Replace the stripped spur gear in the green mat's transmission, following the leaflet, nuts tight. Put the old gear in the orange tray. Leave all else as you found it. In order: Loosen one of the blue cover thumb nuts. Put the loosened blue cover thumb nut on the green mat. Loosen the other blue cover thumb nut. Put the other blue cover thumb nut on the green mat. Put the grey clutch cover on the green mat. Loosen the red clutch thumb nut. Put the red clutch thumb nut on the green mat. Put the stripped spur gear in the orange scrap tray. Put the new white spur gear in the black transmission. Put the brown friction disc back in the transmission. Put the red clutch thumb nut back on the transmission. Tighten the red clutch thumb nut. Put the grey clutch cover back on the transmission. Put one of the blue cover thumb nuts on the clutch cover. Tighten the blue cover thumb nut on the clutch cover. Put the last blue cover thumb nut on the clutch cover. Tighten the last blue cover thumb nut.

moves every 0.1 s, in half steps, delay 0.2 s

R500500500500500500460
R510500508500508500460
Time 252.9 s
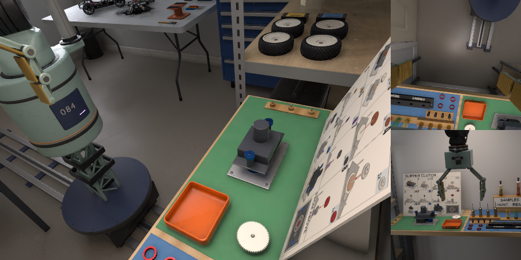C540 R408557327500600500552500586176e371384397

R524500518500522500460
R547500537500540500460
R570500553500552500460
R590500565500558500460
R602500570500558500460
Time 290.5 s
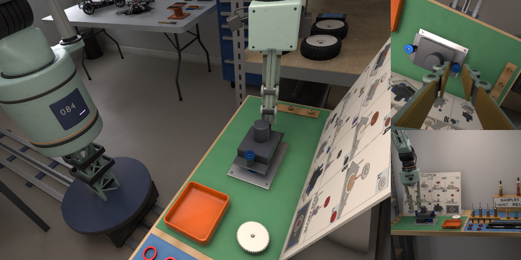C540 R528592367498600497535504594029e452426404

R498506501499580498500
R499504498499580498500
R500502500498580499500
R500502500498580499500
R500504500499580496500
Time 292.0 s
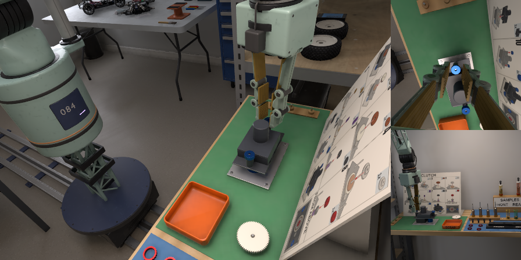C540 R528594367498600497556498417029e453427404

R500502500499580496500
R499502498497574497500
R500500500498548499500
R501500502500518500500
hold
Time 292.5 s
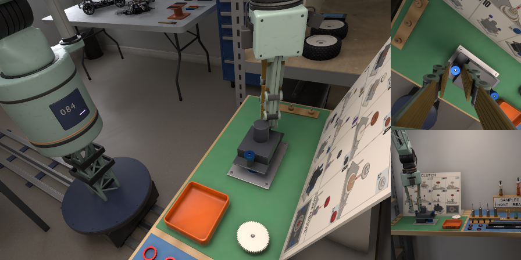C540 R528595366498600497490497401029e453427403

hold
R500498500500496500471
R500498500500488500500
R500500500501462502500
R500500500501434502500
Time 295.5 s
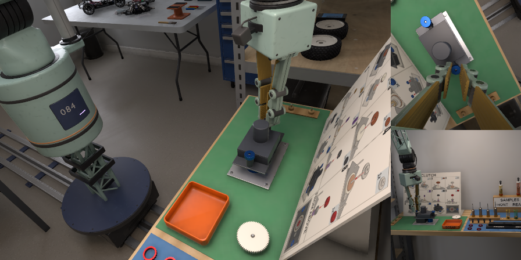C540 R528595367498600497459502591019e453427404

R499500498501416504500
R500502500501416504500
R500500500501416504500
R500500500501416502500
R500498500501416502500
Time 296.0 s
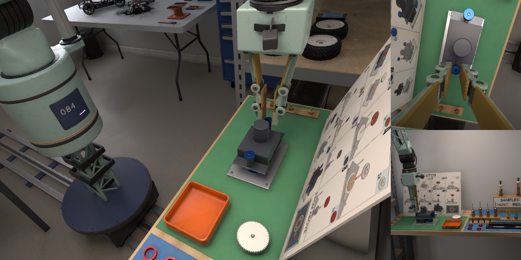C540 R528594367498600497407500537019e453427403

R500496500501416502500
R500496500501422504500
R500498500501450502500
hold
hold
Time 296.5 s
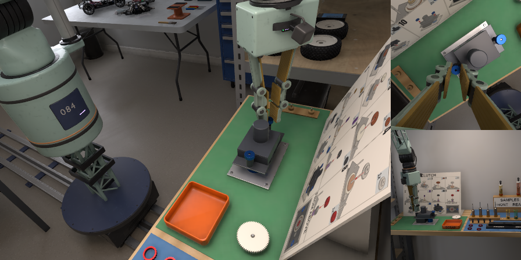C540 R528594367498600497406497466019e452427404

hold
R499486498
R500470500
R498450501500506500500
R497444503500516500500
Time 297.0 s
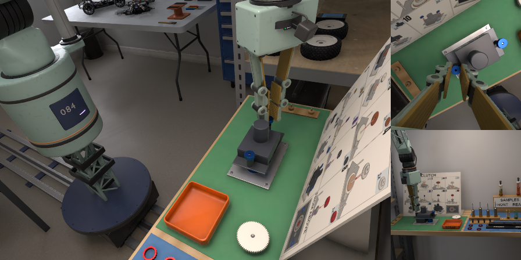C540 R528592367499600497407497464019e452426404

R491456505500538500500
R486476508502556499500
R478496512502568499500
R471500516502570499500
R462498521501570498500
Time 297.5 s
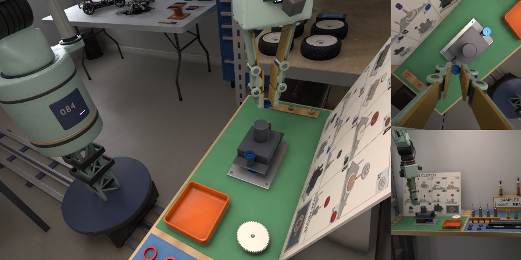C540 R527582368499600497401499488019e446420406

R459500524501570498500
R457514526502572499500
R461530523502572499500
R464548520502570501500
R468556519502570501500
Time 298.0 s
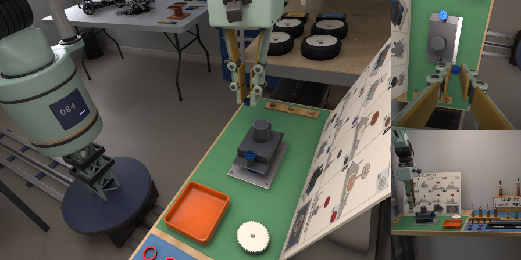C540 R516584374500600498417501556019e441415408

R475562515502572499500
R480562512502572499500
R486560508502570499500
R493558504500570500500
R496550501500572500500
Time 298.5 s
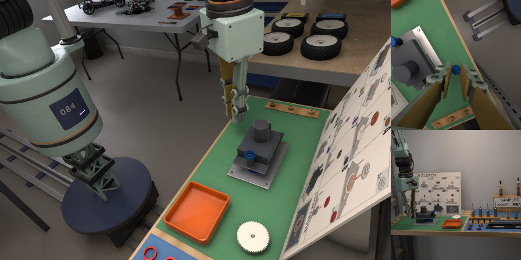C540 R509599377500600500467500594019e445419407

R498544501499568498500
R500534500499552498500
R500526500499536498500
R500518500500518500500
R500510500500506500500
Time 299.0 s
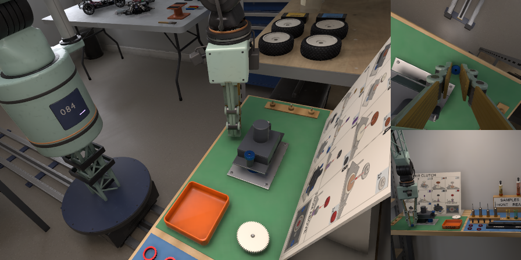C540 R509610378500600500520500598019e451426404

R500504500
hold
hold
R500504500500500500511
hold
hold
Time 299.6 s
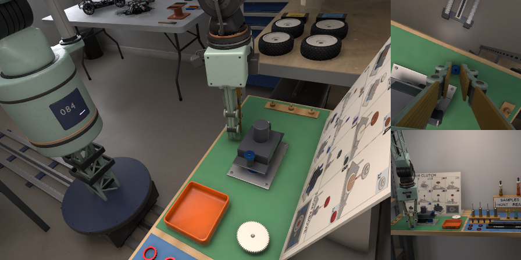C540 R509612378500600500528500596019e452427403

hold
hold
hold
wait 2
R500484500500502500500
R501466498500508500500
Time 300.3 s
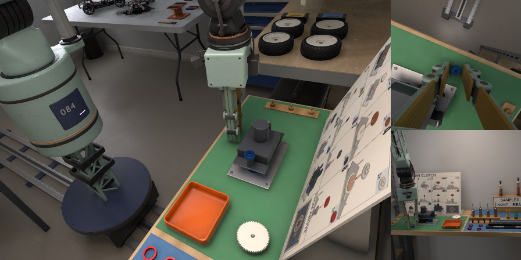C540 R509613378500600500528500596031e453427403

R501438487500528500500
R502422477500548500500
R504410462500564500500
R505408449500572500500
R509418433502576501500
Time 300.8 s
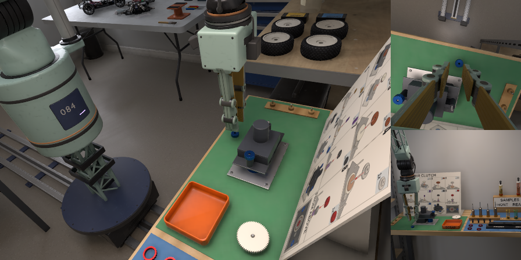C540 R509599375501600500550500586031e447421404

R509432425502576501500
R510460421501576502500
R508484421499576502500
R509500425498576501500
R508502431498576501500
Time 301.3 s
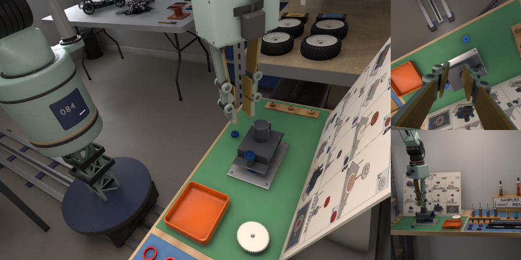C540 R511582359500600501591499542031e437415400

R506500445498576499500
R505504457498574499500
R503508472498574499500
R502514483498574501500
R502534493498574501500
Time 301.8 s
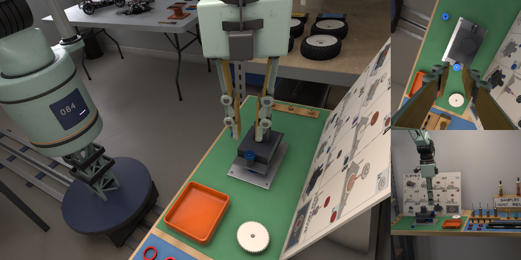C540 R513582343500600501595500468031e438420391

R501550498498570501500
R501552502498552499500
R501542502499532498500
R498526501499514498500
R499518498
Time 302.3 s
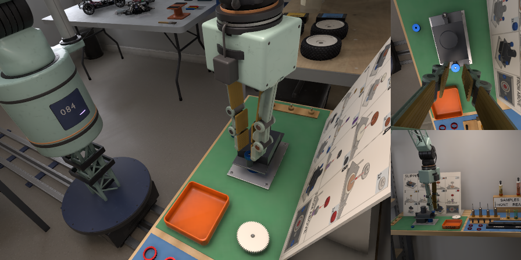C540 R513592341500600500562500422031e442425388

R500506500
hold
hold
hold
R500500500500500500482
hold
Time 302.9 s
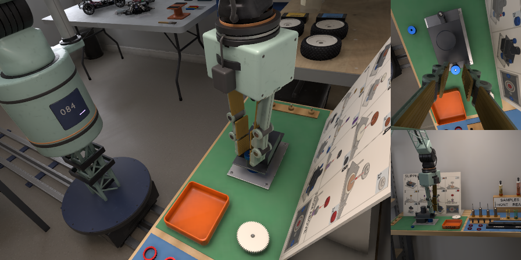C540 R513595341500600500559500420031e443427387

hold
hold
hold
hold
R500500500500494500492
R500500500500468500500
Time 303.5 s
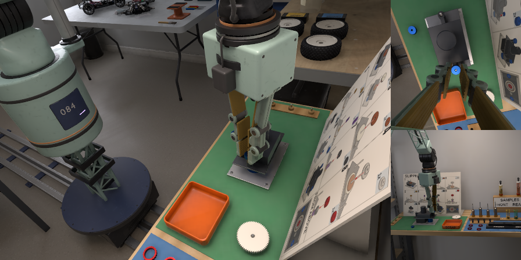C540 R513595341500600500559500420020e443427386

R500500500500438500500
R500500500500422500500
R500500500500418500500
R500500500500418500500
R500500500500420500500
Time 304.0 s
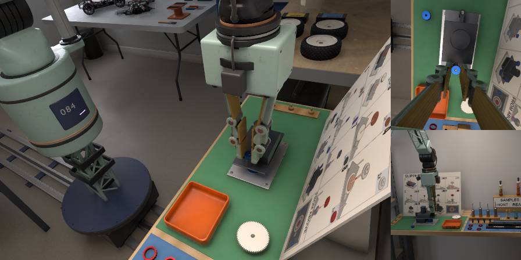C540 R513595341500600500588500453019e443427386

R500500500500420500500
R500500500500420500500
R500500500500418500500
R500500500500418500500
R500500500500420500500
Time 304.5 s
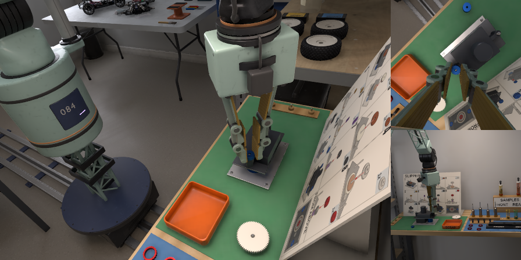C540 R513595341500600500599500517019e443427386

R500500500500420500500
R500500500500420500500
R498500501500418500500
R498500501500418500500
R498500501500420500500
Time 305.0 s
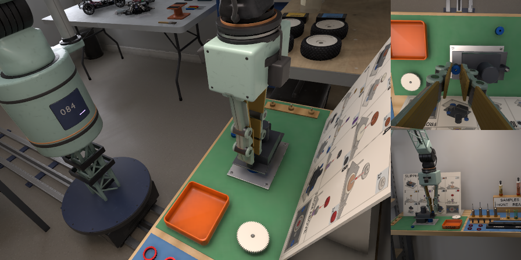C540 R513595341500600500556500583019e443427387

R498500501500420500500
R498500501500420500500
R498500501500420500500
R499500498500418500500
R499500498500418500500
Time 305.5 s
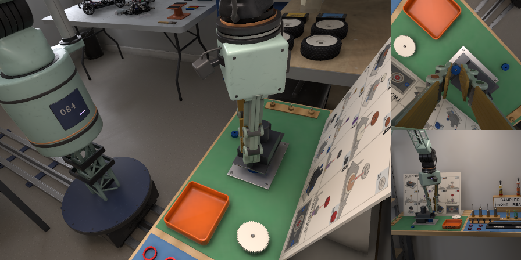C540 R513595341500600500486500599019e443427387

R499500498500420500500
R499500498500420500500
R499500498500420500500
R499500498498418501500
R499500498498418501500
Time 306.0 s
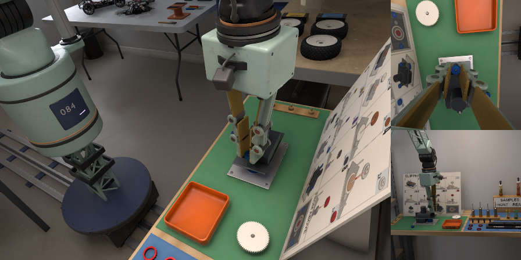C540 R513595341500600500423500564019e443427387

R499500498500420500500
R499500498500420500500
R499500498500420500500
R499500498498418501500
R499500498498420501500
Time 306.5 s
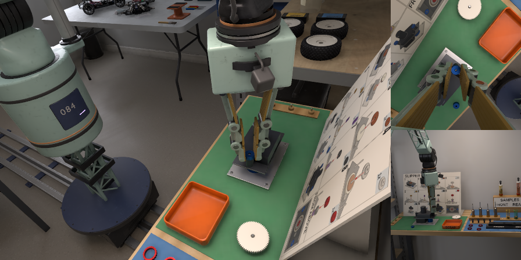C540 R513595341500600501400500495019e443427386

R499500498500424500510
R499500498500450500509
R499500498500476500500
hold
hold
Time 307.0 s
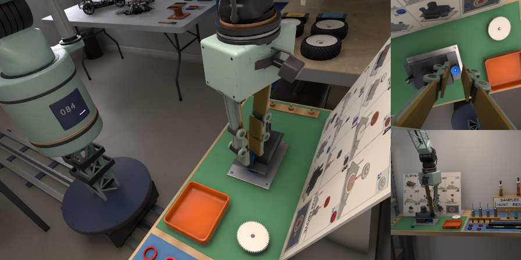C540 R513595341500600500420500440029e443427386

hold
hold
hold
R500500500500532500500
R500500500500564500500
R500500500500580500500
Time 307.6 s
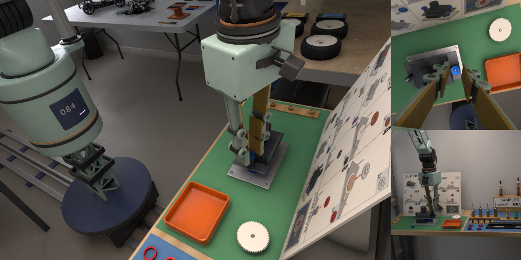C540 R513595341500600500420500440029e443427386

R500500500500582500500
R500500500500582500500
R500500500500580500500
R500500500500580500500
R500500500500580500500
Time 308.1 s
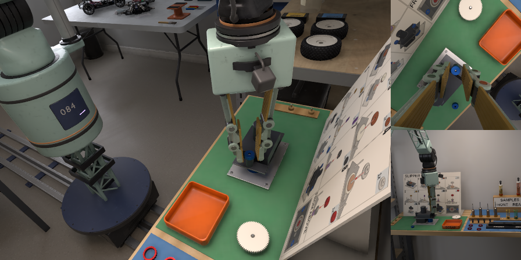C540 R513595341500600500400500508029e443427386

R500500500500580500500
R500500500500580500500
R500500500500580500500
R500500500500580500500
R500500500500580500500
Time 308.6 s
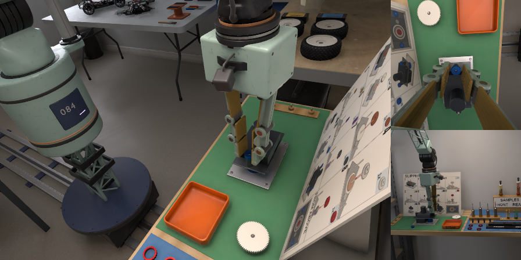C540 R513595341500600500431500573029e443427386

R501500502500580500500
R501500502500580500500
R500500500500580500500
R500500500500580500500
R500500500500580500500
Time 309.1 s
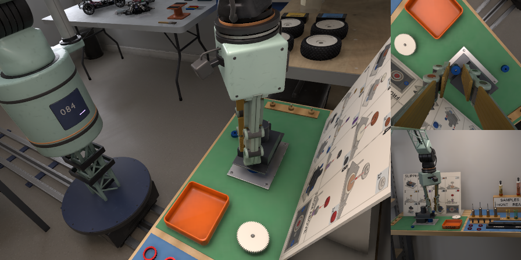C540 R513595341500600500497500600029e443427387

R500500500500580500500
R499500498500580500500
R500500500500580500500
R500500500500580500500
R500500500500580500500
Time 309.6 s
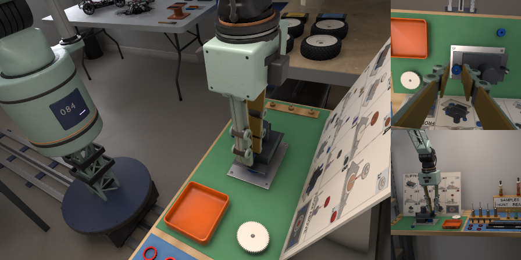C540 R513595341500600500565500576029e443427387

R500500500502580499500
R500500500502580499500
R500500500500580500500
R500500500500580500500
R501500502500580500500
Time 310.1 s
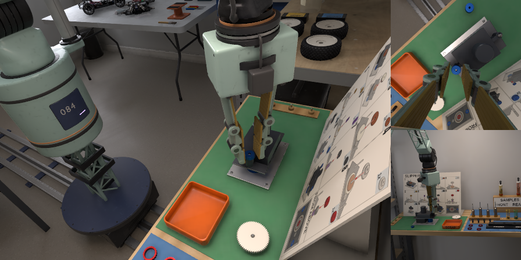C540 R513595341500600500599500514029e443427387

R500500500500580500500
R500500500500580500500
R500500500500580500500
R500500500500580500500
R502500499500580500500
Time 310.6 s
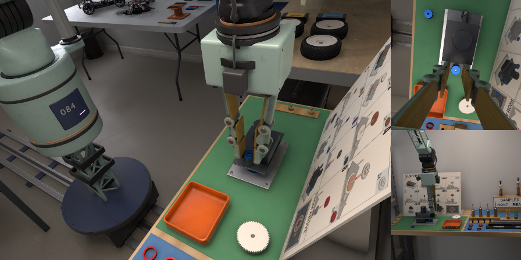C540 R513595341500600500583500444029e443427387

R500500500500580500500
R500500500500580500500
R500500500500580500500
R500500500500580500500
R500500500500574500500
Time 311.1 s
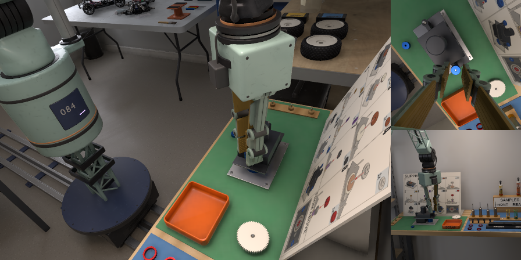C540 R513595341500600500525500403029e443427387

R500498500500548500500
hold
R500500500
hold
R500500500500498500484
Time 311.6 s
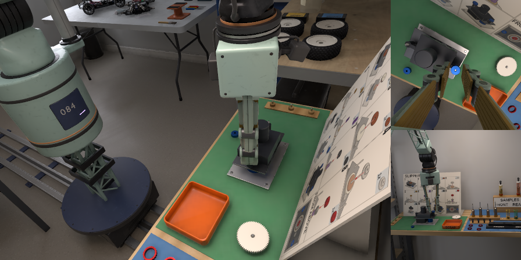C540 R513595341500600500481500402029e443427387

R500500500500496500500
R500500500500490500500
R500500500500462500500
R500500500500434500500
R500500500499418498500
R500500500499416498492
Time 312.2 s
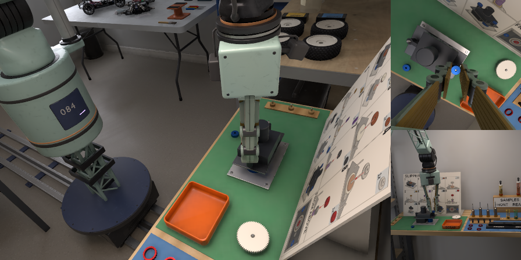C540 R513595341500600500487500401020e443427387

R500500500500416500500
R502500499499416502500
R500500500498416501500
R500500500499416498500
R500500500500416500500
